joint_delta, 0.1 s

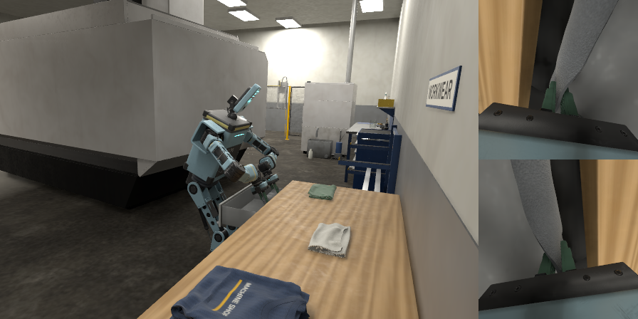R joints 82 33 -103 121 23 -83 9, 402 -109 761, 48 0 -88, 88 0 48, 12. L joints 71 35 -91 120 18 -86 -1, 410 118 761, 50 1 -87, -87 0 -50, 10. Torso joints 440. Base. Camera 994 -1969 1449, -38 90 -20, 92 40 2

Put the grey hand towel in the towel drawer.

R482491489453482538498495 L485491491453484541498495 B500500500
